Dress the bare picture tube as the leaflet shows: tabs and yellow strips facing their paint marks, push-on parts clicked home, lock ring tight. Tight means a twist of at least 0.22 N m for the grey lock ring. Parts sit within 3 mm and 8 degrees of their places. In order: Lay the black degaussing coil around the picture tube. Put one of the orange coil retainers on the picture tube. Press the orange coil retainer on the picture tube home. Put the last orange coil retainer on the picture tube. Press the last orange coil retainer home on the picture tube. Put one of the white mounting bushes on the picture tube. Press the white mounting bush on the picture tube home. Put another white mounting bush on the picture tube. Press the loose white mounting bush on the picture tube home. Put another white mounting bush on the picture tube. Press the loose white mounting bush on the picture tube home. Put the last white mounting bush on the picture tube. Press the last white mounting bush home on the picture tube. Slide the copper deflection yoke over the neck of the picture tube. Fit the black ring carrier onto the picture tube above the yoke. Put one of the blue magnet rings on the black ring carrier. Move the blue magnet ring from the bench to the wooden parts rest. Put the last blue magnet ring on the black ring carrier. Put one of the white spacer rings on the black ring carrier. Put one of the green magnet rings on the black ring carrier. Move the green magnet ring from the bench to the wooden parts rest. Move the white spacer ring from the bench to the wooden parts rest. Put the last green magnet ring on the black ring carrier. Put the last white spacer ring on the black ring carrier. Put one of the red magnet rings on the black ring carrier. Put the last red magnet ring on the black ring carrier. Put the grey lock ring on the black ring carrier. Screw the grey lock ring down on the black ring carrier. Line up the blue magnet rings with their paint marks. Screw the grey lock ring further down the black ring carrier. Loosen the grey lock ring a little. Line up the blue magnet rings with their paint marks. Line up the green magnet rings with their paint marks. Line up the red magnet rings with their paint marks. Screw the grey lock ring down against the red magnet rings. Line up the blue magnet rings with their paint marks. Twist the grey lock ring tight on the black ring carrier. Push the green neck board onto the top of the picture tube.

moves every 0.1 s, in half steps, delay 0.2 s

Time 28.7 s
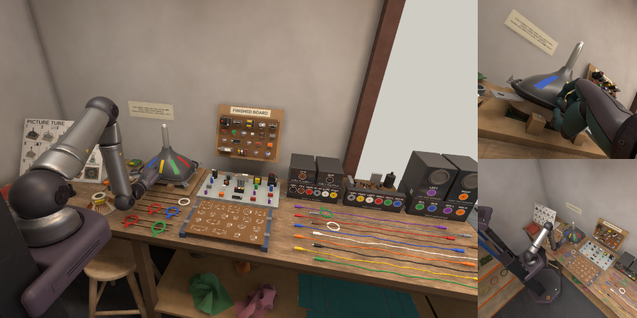C528 R407662504517559579528420554001t517534606i519556608m507545563r490543556l478542551e387568456

Rm500499507r500500504l500499504
R499500498m500498507r500499504l500499503
Rt500499500m500499507r500497504l501498505
R501502497r500497504l501498503
R500502496l501499503
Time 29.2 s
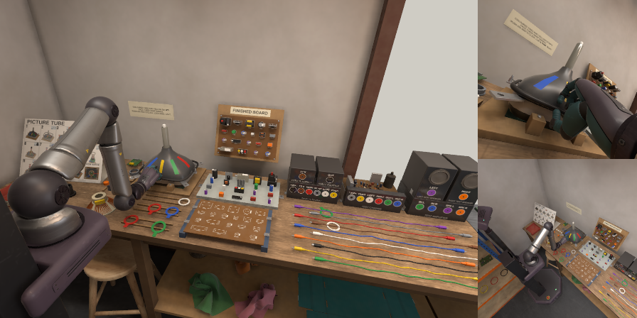C528 R407662504517559579528420554004t517533606i518562608m507543570r490542560l478541555e387568456

R502502493r500500502
R500500489
R498498484r500500502l500500501
R497496475m500500501r500500502
R495490470498500501500
